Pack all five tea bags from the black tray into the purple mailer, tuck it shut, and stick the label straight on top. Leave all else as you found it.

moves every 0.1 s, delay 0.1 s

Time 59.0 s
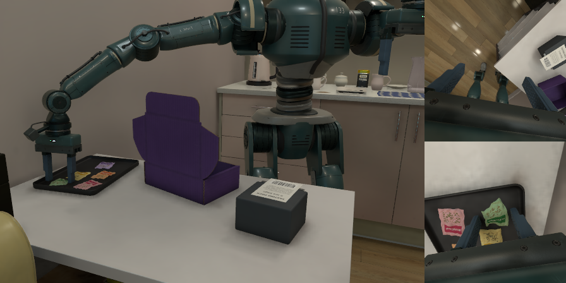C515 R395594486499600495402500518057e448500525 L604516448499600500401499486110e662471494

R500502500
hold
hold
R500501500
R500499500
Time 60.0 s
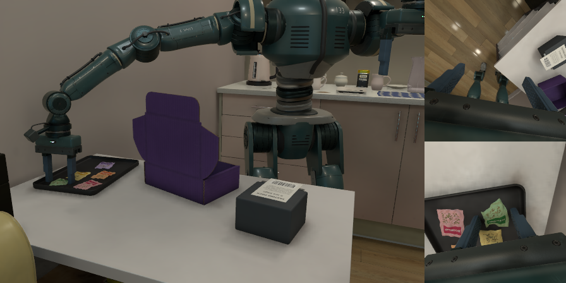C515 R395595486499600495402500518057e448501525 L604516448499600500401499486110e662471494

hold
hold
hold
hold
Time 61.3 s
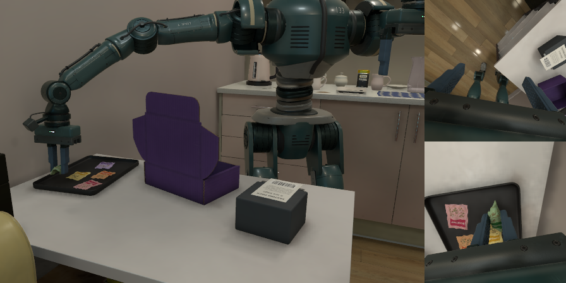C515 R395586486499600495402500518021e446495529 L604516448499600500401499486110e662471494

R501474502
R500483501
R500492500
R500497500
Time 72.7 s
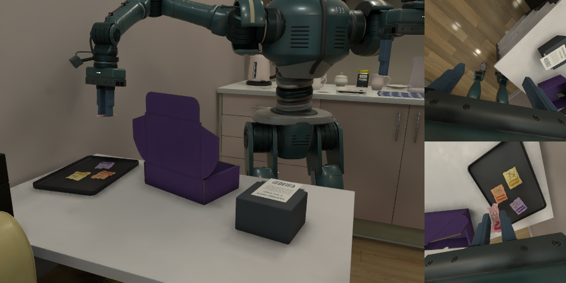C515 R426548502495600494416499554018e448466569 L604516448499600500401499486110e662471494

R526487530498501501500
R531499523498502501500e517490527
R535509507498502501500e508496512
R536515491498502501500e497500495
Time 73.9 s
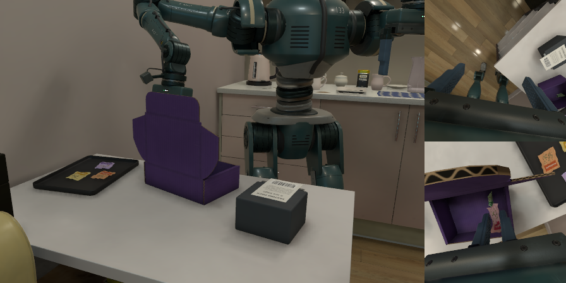C515 R470562491488598486420499560018e445471559 L604516448499600500401499486110e662471494

R539522470497502501500
R537523471498502501500
R530526475498502501500
R522529479
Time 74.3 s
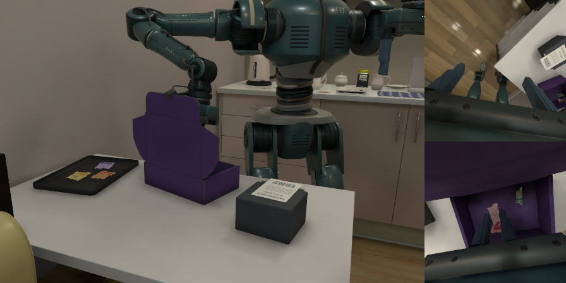C515 R487572478486597483422500562018e444486537 L604516448499600500401499486110e662471494

R510533485499501501500
R501535489
R497532492
R496526495
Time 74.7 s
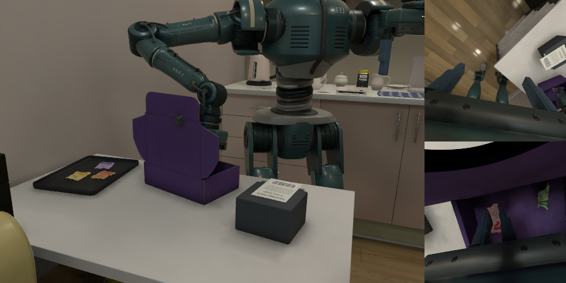C515 R490586472484597482423499563018e448497525 L604516448499600500401499486110e662471494

R497517497
R498510498500500500524
hold
R500501500
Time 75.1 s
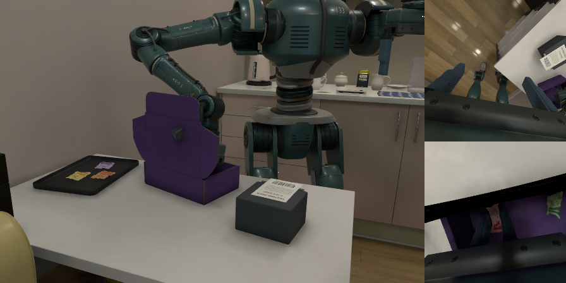C515 R489593470484597482423499563024e449501523 L604516448499600500401499486110e662471494

hold
hold
hold
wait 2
R501493501
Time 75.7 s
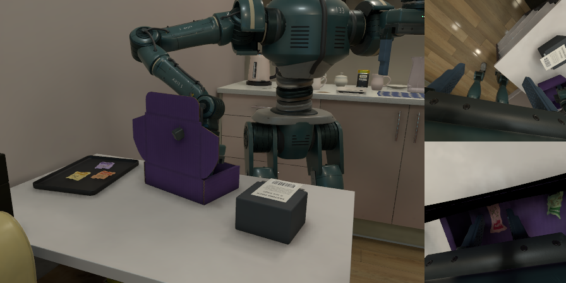C515 R489593470484597482423499563042e449501523 L604516448499600500401499486110e662471494

R502484503
R504472506
R504463509500500500516
R497461513501499500500
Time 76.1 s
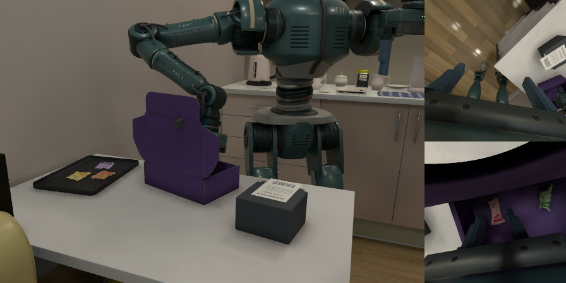C515 R490584472484597481422500563042e448498525 L604516448499600500401499486110e662471494

R488464518501498499500
R476469524502497499500
R467473527502496499500
R461476529502496498500e498462552
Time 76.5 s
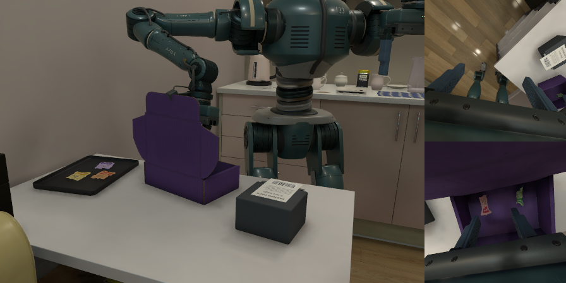C515 R483569481486598483420499560058e444486537 L604516448499600500401499486110e662471494

R460477531503496498500e503465554
R460478531503496499500
R460477531503496499500
R459477531503496499500
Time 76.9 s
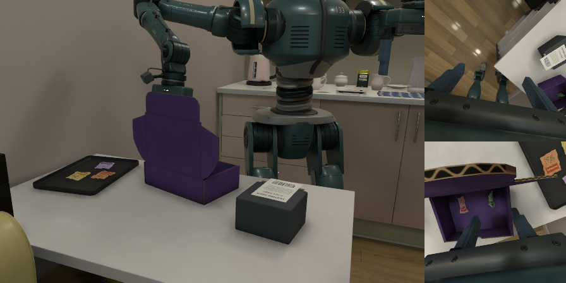C515 R466560494489598486417499555058e445471559 L604516448499600500401499486110e662471494

R459477531503495499500
R459477531503495499500e519483538
R460477530503495499500
R461479525503496499500
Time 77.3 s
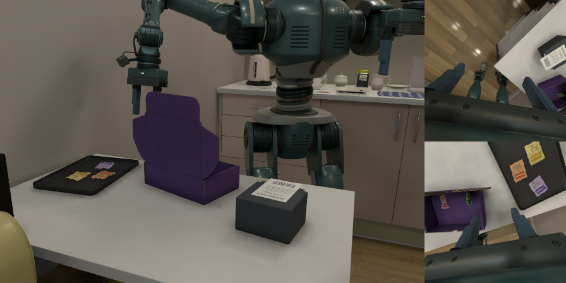C515 R449549507493599489413499550058e453460578 L604516448499600500401499486110e662471494

R461483517503496499500
R464490499503495499500
R467499484503495499500
R473515478503495499500
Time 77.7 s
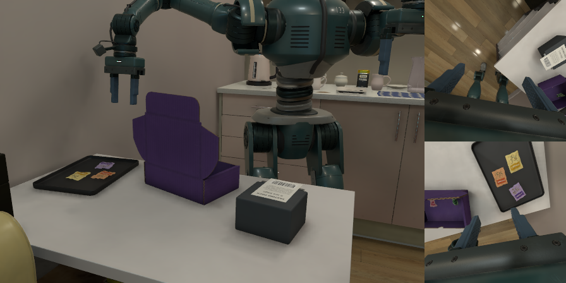C515 R433543511496600493410499544058e456459583 L604516448499600500401499486110e662471494

R478529479503496499500
R483542484503496500500
R487549489502496500500
R489550492502496500500
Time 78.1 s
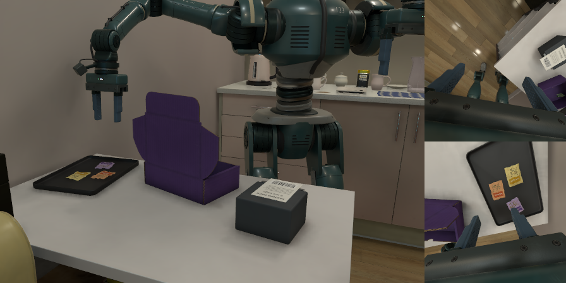C515 R424557504498600497408499538058e448466569 L604516448499600500401499486110e662471494

R490547493502496499500
R493536495502497500500
R496523496501498500500
R498510498
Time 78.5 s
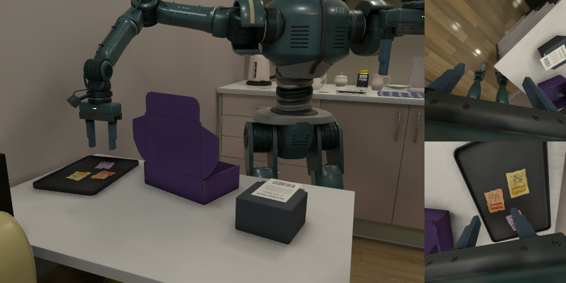C515 R421575501500600500406500533058e444474557 L604516448499600500401499486110e662471494

hold
R500500500
hold
R500501500500500500497
R500505500
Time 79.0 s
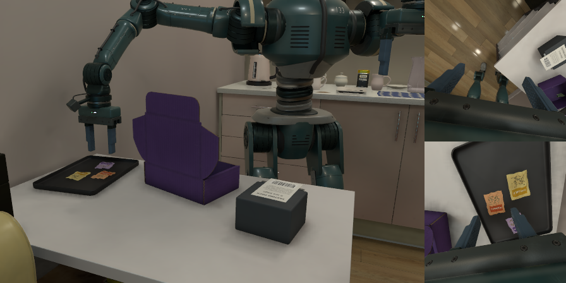C515 R420576501500600500406500533058e444476555 L604516448499600500401499486110e662471494

R500511500
R501519500500501500500
R501525500
R500527500500501500500
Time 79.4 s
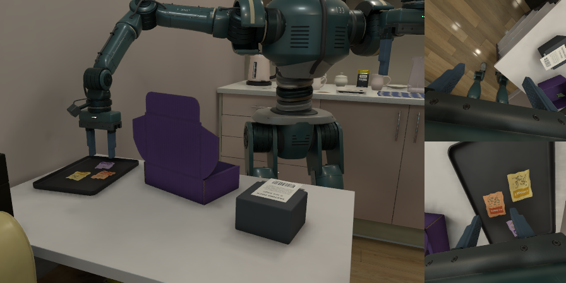C515 R421581501500600500406500533055e444477553 L604516448499600500401499486110e662471494

R500525500500501501500
R500520500
R500515500
R500510500
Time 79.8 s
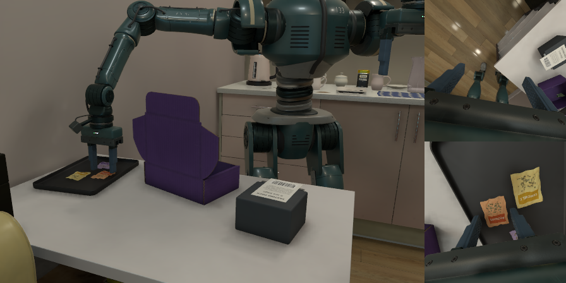C515 R421592501499600500406499535055e443482547 L604516448499600500401499486110e662471494

R500506500
hold
hold
R500501500500500500466
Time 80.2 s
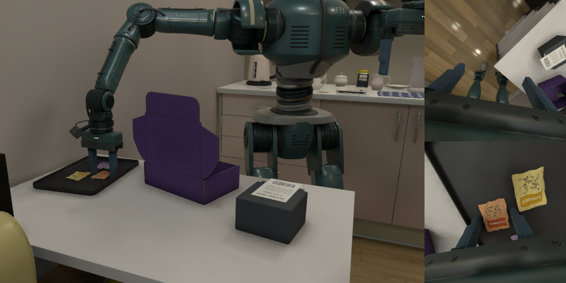C515 R421594501499600500406499535055e443483545 L604516448499600500401499486110e662471494

hold
hold
R500501500
hold
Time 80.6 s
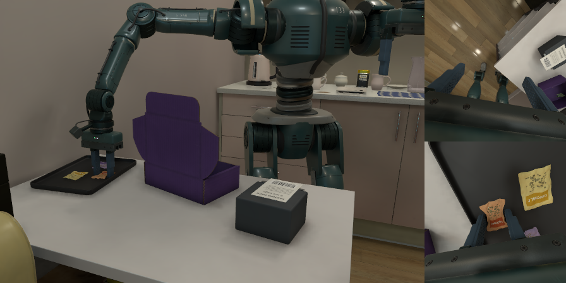C515 R421595501499600500406500535032e443483545 L604516448499600500401499486110e662471494

hold
hold
R500498500
R500493500
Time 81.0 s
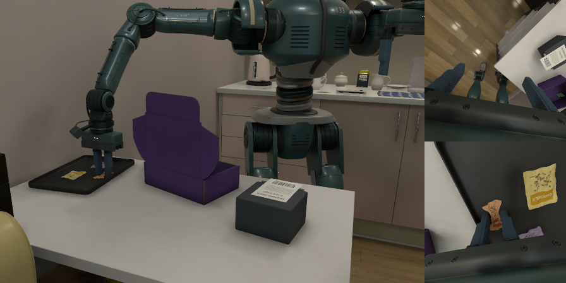C515 R421595501499600500406500535021e443483545 L604516448499600500401499486110e662471494

R500484500
R500475500
R500469501e501488521
R500467501e501490520
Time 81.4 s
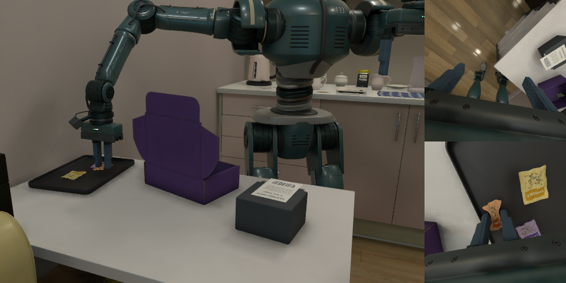C515 R421586501499600500406499535021e443480549 L604516448499600500401499486110e662471494

R500474500e501493514
R500483500
R500492500
hold
